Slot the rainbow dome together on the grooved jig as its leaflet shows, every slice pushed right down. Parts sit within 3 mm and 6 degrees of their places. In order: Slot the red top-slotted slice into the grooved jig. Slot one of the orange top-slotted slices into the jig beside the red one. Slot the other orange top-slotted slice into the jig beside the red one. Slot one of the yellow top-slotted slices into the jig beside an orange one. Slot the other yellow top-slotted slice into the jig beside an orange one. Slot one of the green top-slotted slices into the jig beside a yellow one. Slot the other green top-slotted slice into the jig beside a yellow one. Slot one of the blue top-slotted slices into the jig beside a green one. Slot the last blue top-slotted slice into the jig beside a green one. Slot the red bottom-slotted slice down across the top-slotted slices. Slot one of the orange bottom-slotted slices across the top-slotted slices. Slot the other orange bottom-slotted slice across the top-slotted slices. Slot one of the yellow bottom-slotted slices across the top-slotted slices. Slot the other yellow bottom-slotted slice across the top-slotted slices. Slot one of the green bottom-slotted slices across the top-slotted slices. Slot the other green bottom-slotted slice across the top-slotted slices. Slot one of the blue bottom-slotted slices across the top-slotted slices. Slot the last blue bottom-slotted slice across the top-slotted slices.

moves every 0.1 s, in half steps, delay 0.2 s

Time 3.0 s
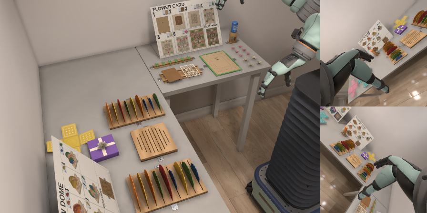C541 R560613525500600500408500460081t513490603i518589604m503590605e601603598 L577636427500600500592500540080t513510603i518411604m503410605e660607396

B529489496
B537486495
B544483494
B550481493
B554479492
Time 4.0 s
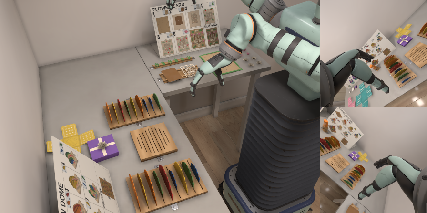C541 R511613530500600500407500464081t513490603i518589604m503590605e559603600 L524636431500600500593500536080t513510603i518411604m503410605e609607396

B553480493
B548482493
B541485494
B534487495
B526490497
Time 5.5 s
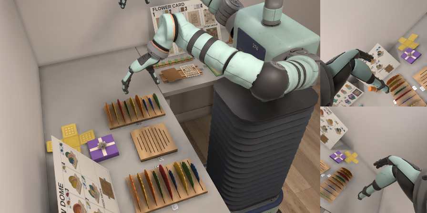C541 R469613535500600500405500468081t513490603i518589604m503590605e517603604 L478636436500600500595500532080t513510603i518411604m503410605e559607398

hold
hold
Rm500497500
Ri498500500m500480498
Ri496500500m501457483
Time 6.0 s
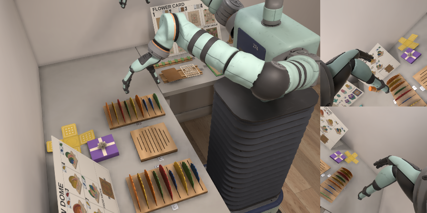C541 R470613535500600500405500468081t513490603i518589604m503589605e517603604 L479636436500600500595500532080t513510603i518411604m503410605e559607398

Ri496500500m502454463
Ri497500500m501472464
Rm501490478
hold
Rm500499495
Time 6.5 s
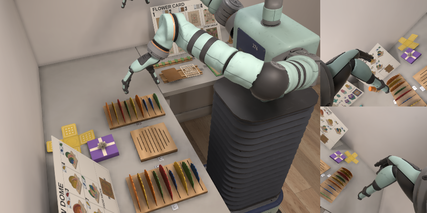C541 R470613535500600500405500468061t513490603i513589604m505538569e517603604 L478636436500600500595500532080t513510603i518411604m503410605e559607398

hold
R503498497
R506500492497498497500
R509504486492494494500
R513508478488492492500
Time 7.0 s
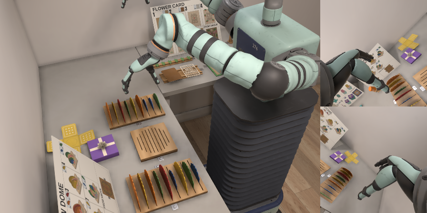C541 R470613535500600500405500468061t513489603i513589604m505537562e517603604 L478636436500600500595500532080t513510603i518411604m503410605e559607398

R515512468484492488500e495504497
R520514459480490483500e493506495
R527512452474488480500e489514496
R535510445469486474500e487518498
R541506440462486466500e487518498
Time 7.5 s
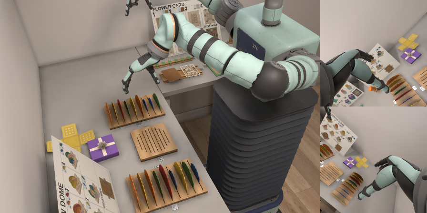C541 R474617526513598486409506459061t513489603i513589604m505537562e515604604 L478636436500600500595500532080t513510603i518411604m503410605e559607398

R545500436456488462500e486522496
R547490435450492456500e485528498
R548478436447496446500e485528498
R545460439442498437500e485530498
R536446447438502430500e487532501
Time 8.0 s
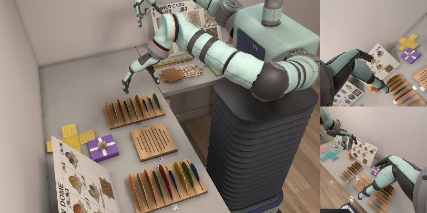C541 R487616508548574454419519445061t513489603i513589604m505537562e512610603 L478636436500600500595500532080t513510603i518411604m503410605e559607398

R518434457438508421500e489534502
R498426470440514411500e486538499
R471424485441518403500e487548503
R442430501441522394500e490546504
R413448513445524386500e490550504 L503498500
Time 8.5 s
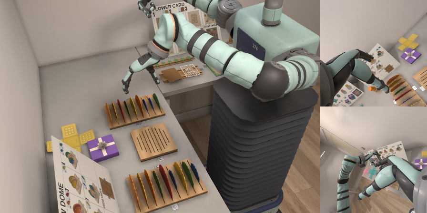C541 R492597495569491428437541434061t513489603i513589604m505537562e509618603 L478636436500600500595500532080t513510603i518411604m503410605e559607398

R389474526451526381500e491548502
R373508537454528375500e494548502
R367548543460530370500
R371590547466528367500
R385624548469528365500e497556500
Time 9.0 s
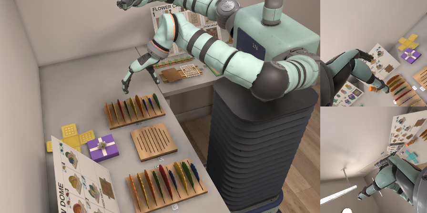C541 R460588502491418443478558421061t513489603i513589604m505537562e507629605 L478636436500600500595500532080t513510603i518411604m503410605e559606398

R402652543470528361500e495558494
R430670535473528361500e492562488
R460666524476528367500e487568474
R486650515478524378500e485572462
R505628506483522393500e486568454
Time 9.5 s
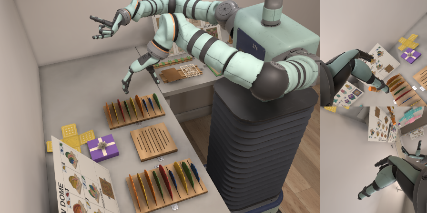C541 R430630514404486474520531407061t513489603i513589604m505537562e507645605 L478636436500600500595500532080t513510603i518411604m503410605e559607398

R520612501486520403500e488568447
R527598500489518411500e489566443
R531588499491516420500e492562440
R531578496492516427500e497558439
R527570497496518435500e500552436
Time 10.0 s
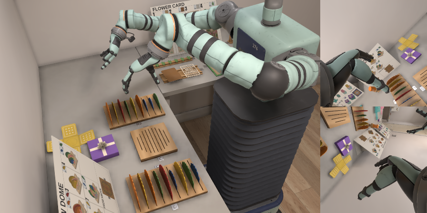C541 R434667516430570487516497401061t513489603i513589604m505537562e504664593 L478636436500600500595500532080t513510603i518411604m503410605e559607398

R523566499499520442500e503548434
R519564497502522451500e506542434
R514558495504524456500e507534438
R512552495506522465500e506526444
R510544494507520472500e506520452
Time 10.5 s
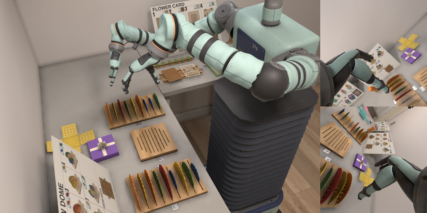C541 R441688516477597493493491401061t513489603i513589604m505537562e505679576 L478636436500600500595500532080t513510603i518411604m503410605e559607398

R510532494506516479500e505514461
R510522496505512485500e503508470
R507512499503506492500e501504480
R504504499503502497500
hold
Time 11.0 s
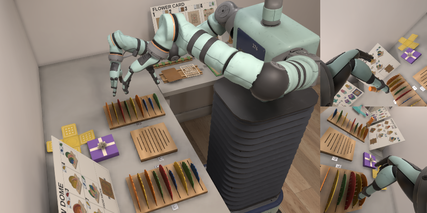C541 R444699515500600499477499403061t513489603i513589604m505537562e508685565 L478636436500600500595500532080t513510603i518411604m503410605e559607398

R501496501500500500500
hold
R503496500
hold
R503496500
R506494500
hold
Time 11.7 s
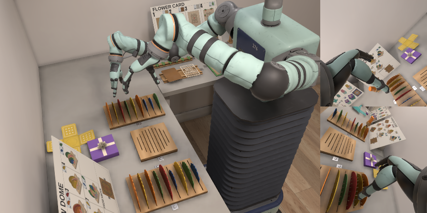C541 R444699514500600500476500403061t513489603i513589604m505537562e508685564 L478636436500600500595500532080t513510603i518411604m503410605e559607398

R503494500
hold
hold
Rt500503501i500497501 L504506499t500497501i500503501m500503500
Rt500508501i500492501 L507514496t500492501i500509501m500509500
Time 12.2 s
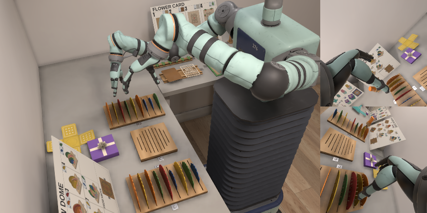C541 R445698514500600500477500403061t513489603i513589604m505537562e508685564 L478636436500600500595500532080t513510603i518411604m503410605e559607398

Rt500511501i500489501 L509520492t500488501i500511501m500512500
Rt500512500i500487500 L509528492t500488500i500512500m500512500
Rt500511500i500488500 L510538491499500501500t500489500i500511500m500512500
Rt500512500i500487500 L512546487t500489500i500511500m500512500
Rt500514500i500487500 L515554484501500501500t500487500i500511500m500512500
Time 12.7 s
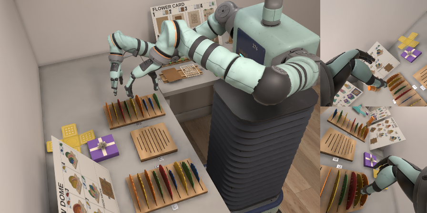C541 R445698514500600500477500403043t513501605i513577605m505537562e508685564 L480641435500600500595500532063t513499605i518423606m503422605e560609396

R501498499t500511500i500488500 L518560484501500501500t500488500i500511500m500512500
Rt500509500i500488500 L518562481499500501500t500490500i500513500m500512500
Rt500509500i500495500 L517564483499500501500t500490500i500506500m500510500
Rt500509500i500495500 L517564483t500497500i500507500m500505500
Rt500508498i501490497m500500499 L517566483500500503500t500496500m500503500
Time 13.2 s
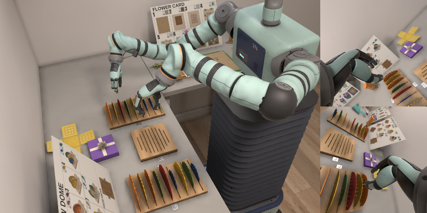C541 R445699514500600500476500403017t513518605i513557605m505537562e508685564 L483657430498600499595502532028t513482605i518441606m504441605e564617389

Rt500501500i500498500m500500501 L517566483t500497499i500504499m500502499
Rt500504499i500497499m500500501 L517564483t501488497i500508498m500505499
Rt501514496i502489496m500500498 L517564483499500501500t500498499i500501499m500501499
Rt500501500i500499500m500500499 L517564483t500494498i500504498m500502499
R501496501t501507498i501494498m500500498 L518564481500498503500t499503502i500496501m500498501
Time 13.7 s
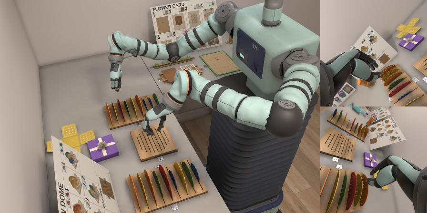C541 R445699514500600500477500403005t513526604i513550605m505537563e508685564 L487676425497600499595504532011t513473604i518450605m504449605e568627384

Rt499493502i498508503m500500501 L519566483t500503501
L518566484
Ri499507502 L515562484499500501500
L512560487
L512556489500500503500
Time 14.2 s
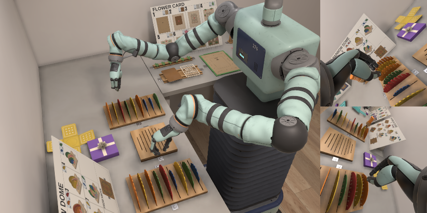C541 R445698514500600500477500403002t513529604i513550605m505537562e507685564 L491696420495600498594505533012t513473604i518448605m504448605e572637381

L509552492
L506546495e496522504
R501498499 L506540498
L504534499
L503526500
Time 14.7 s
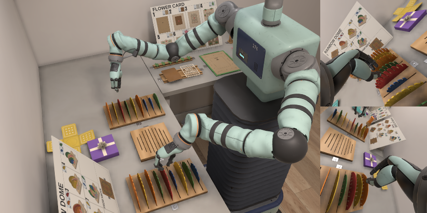C541 R445699514500600500477500403005t512526604i513552605m505537562e507685564 L494712417494600498594506533013t513473604i518448605m504448605e574645381

L503520500
L501514501
L501510501
L501504501
hold
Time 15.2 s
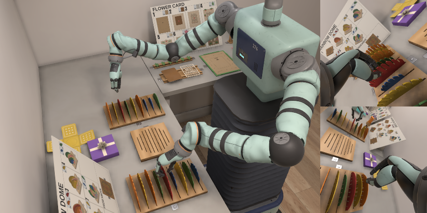C541 R444699514500600500477500403005t512526604i513552605m505537562e507685564 L494720417494600498594507533013t513473604i518448605m504448605e574650381

hold
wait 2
R501496501 L504494502
R501496504
hold
L501496501
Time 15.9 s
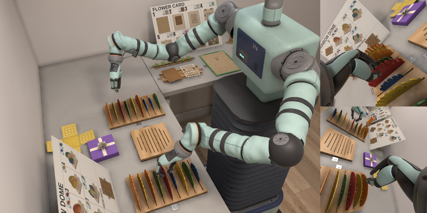C541 R444699514500600500477500403005t512526604i513552605m505537562e507685564 L494720417494600498594507533013t513473604i518448605m504448605e574651381

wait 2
L500498500499500501500
L500500500
hold
L501498501
hold
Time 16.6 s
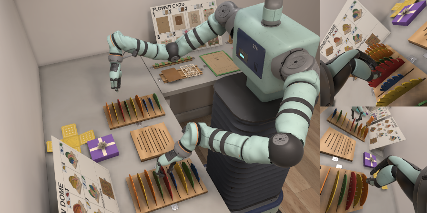C541 R444699514500600500477500403005t512526604i513552605m505537562e507685564 L494720417493600497594507533013t513473604i518448605m504448605e574651381

hold
Lt500499501i500503500m500503500
Lt500496501i500505500m500505500
Li500505500m500506500
Lt500494500i500506500m500506500
Lt500494500i500506500m500506500
Lt500494500
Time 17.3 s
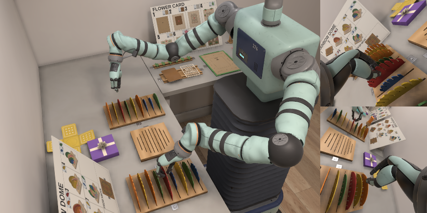C541 R444699514500600500477500403005t512526604i513552605m505537562e507685564 L494721417493600497594507533006t513471605i518452606m504452606e573651382

Lt500495498i500503498m500502498
Lt501491496i499505497m500503497
L501496501t501491496
L501482501t501490496i499506498m500504498
L501464501t501491497
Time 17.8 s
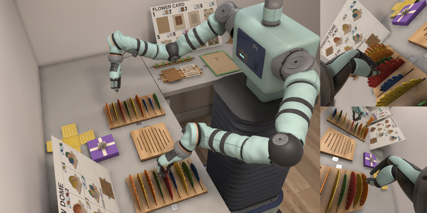C541 R444699514500600500477500403005t512526604i513552605m505537562e507685564 L494721417493600497594507533000t513467605i518456605m503456605e573651382

L503440500
L501418504
L498406525
L495404549499502501500e474452513
R501498501 L489434584498502504500e446472529
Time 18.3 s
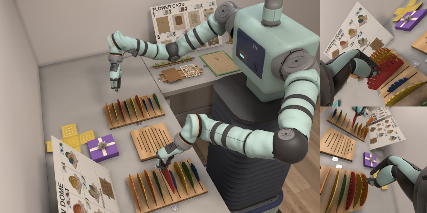C541 R444699514500600500477500403005t512526604i513552605m505537562e507685564 L494708417493600497594508533000t513467604i517456605m503457605e575644380

L484470612498500504500e419502550
L482492622498500504500e411514562
L481496623498500504500e412512572
L484498624500500506500e417512581
L487502621500500506500
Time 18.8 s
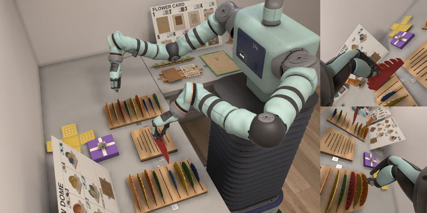C541 R444699514500600500476500403005t512526604i513552605m505537562e507685564 L490694441490599496594511532000t513467604i517456605m503457605e559639390

L489522603498500504500
L492544579
L497558545500500503500
L499558514t500491497m501503500
L503548500501502501500
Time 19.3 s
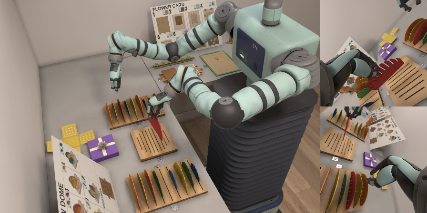C541 R444699515500600500477500403005t512526604i513552605m505537562e507685564 L485700471487599494594514532000t513467604i517456605m503457605e540645412

L504530496
L504514499
hold
hold
hold
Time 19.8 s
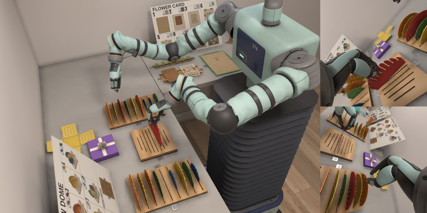C541 R444699514500600500477500403005t512526604i513552605m505537562e507685564 L484711473486599495594515532000t513467604i517456605m504457606e540653415

L503496497
hold
L501498499499500501500
L500504500494502502500
L500508500491506505500
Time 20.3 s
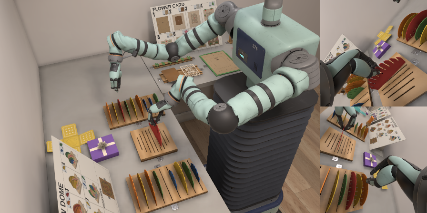C541 R444699514500600500477500403005t512526604i513552605m505537562e507685564 L484711473485599495594516532000t513467604i517456605m504457606e540653415

L500508500488506508500
L500510500490506506500
L500514500494504502500
L501510499
L503502500499500501500
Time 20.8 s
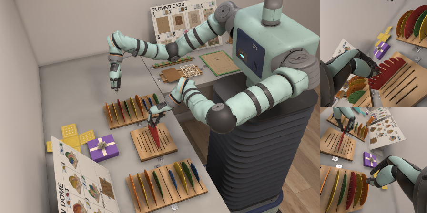C541 R444699514500600500477500403005t512526604i513552605m505537562e507685564 L484715473481597487594522525000t513467604i517456605m504457606e539655417

Lm500504497
hold
hold
hold
L503498497
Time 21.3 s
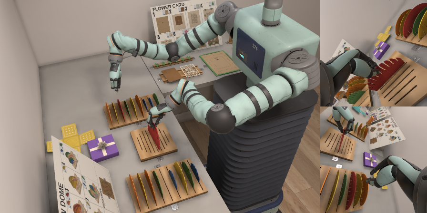C541 R444699514500600500477500403005t512526604i513552605m505537562e507685564 L483716473480597486594523525000t513467605i517456605m504457605e539656418

hold
hold
hold
L503496497503502500500
L503496497506504500500
L503498500507506502500e502492490
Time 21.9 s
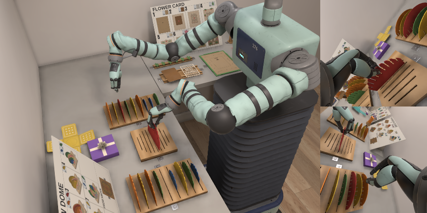C541 R444699514500600500477500403005t512526604i513552605m505537562e507685564 L484716473480597486594523525000t513467605i517456605m504457605e539656417

L503498500506504500500
hold
Lm500503499
hold
hold
